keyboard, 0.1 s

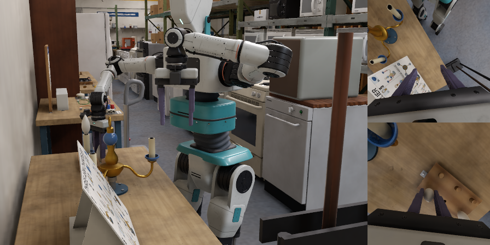R -382 534 1707, 0 100 0, -73 0 68, 33. L -22 268 1210, 0 100 0, 99 0 -10, 78. Base. Camera 597, 0 22 98, 100 0 0

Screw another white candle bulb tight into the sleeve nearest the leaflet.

R> r25 x8
